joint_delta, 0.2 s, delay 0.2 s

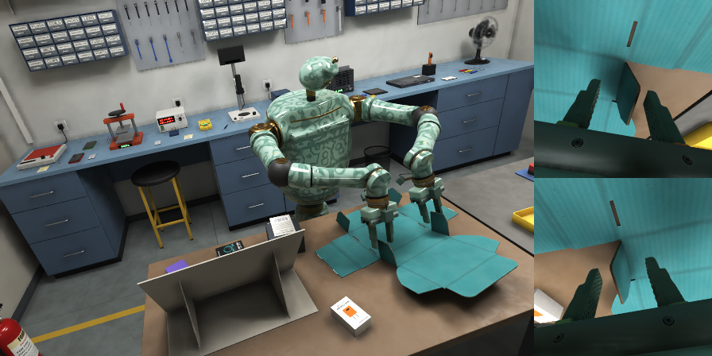R joints 97 20 -96 79 102 -96 90, 606 -114 73, 28 -9 -96, 2 100 -9, 53. L joints 99 19 -99 79 104 -95 92, 604 114 73, 27 12 -95, -4 99 11, 53. Torso joints 315. Base. Camera 1214 -732 785, -82 34 -47, 45 88 -14

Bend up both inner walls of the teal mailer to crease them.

R515633529611653459464535 L517635529620645465473535 B500500500
